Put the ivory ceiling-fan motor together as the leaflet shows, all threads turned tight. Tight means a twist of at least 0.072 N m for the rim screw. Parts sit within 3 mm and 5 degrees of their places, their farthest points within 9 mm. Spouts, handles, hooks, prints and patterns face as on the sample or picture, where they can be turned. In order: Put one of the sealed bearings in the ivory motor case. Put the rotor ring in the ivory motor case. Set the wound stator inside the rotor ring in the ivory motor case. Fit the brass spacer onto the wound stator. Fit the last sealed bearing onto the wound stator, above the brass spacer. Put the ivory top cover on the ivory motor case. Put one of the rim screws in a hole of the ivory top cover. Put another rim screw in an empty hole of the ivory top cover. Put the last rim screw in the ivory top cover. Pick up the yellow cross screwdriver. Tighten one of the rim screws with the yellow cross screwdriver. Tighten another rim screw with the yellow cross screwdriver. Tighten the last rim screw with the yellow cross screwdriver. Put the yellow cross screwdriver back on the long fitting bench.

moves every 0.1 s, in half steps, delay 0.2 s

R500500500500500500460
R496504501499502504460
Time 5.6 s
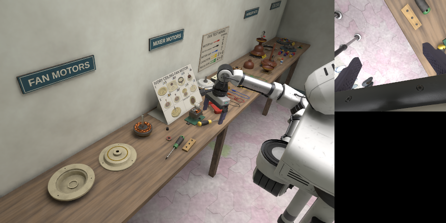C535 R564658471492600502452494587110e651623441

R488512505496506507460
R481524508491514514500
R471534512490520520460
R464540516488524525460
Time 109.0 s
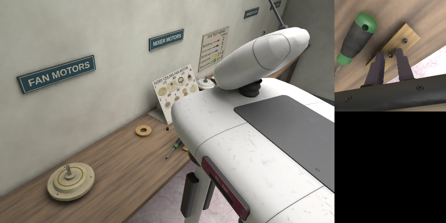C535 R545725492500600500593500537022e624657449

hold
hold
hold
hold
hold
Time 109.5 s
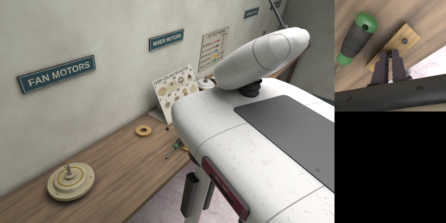C535 R545725492500600500593500537008e624657449

hold
R500486500
R498472499
R490460497504498501500
R478456491508494502500
R452450478513486506500
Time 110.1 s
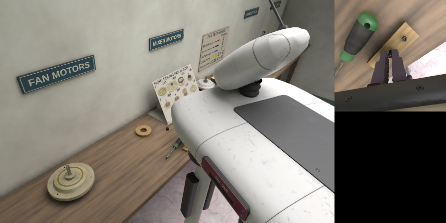C535 R544720492500600501593500537008e624655449

R428446469516478509500
R410452461520472510500e473498531
R400464458519470512500e469502538
R395476454517468514500e456504547
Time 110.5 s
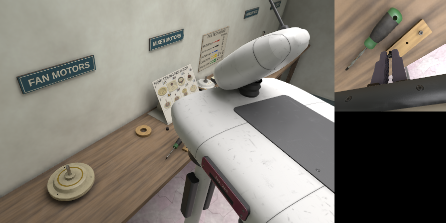C535 R532710487494599511587500549008e621651453

R393484453515468513500e448506553
R392492449513468511500e435512559
R393496447510468509500
R396500444506466508500
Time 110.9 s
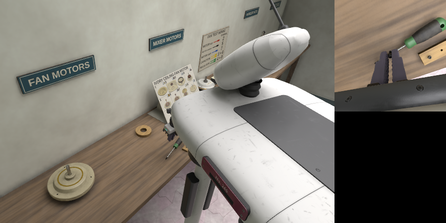C535 R510706477483597520574500567008e611653464

R397500442504466508500
R397500440505468506500
R398498438503468505500
R401498437501468503500
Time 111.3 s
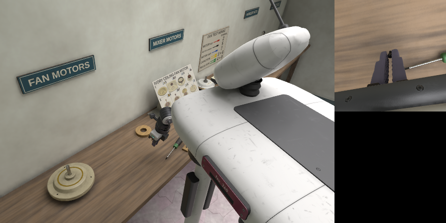C535 R489706466474595518557500582008e592654476

R404496434499468502500
R406498434499468497500
R406498434497466495500
R406500434498466493500
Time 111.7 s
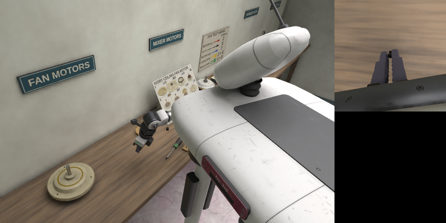C535 R469706453470595512537500593008e569654484

R406500434497468491500
R406502434496468486500
R407502437497468482500
R407502437498468479500
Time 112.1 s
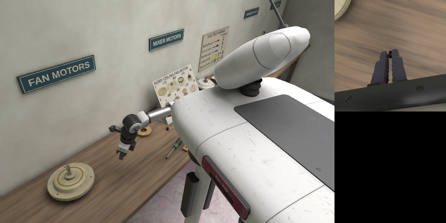C535 R450706440476597503515500599008e541652485

R409500437501470477500e357494454
R412500440501472477500e365494444
R420502447501476477500
R441504462501482484500
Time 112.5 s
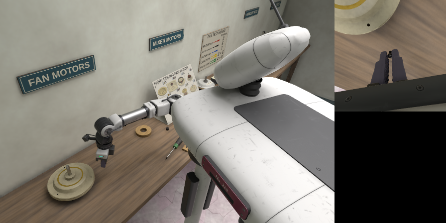C535 R431706427491600499493500600008e512650476

R462506475501488490500
R482506490501494496500
R493502496
hold
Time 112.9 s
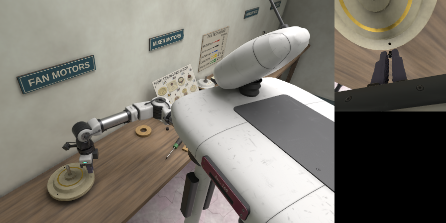C535 R422707421500600499484501599008e499649469

hold
hold
R499512502
R497522501
R495530503
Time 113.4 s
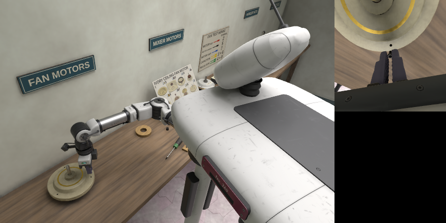C535 R422708421500600499484501599008e499649469

R496526501
R500522500
R503516499
R502512501
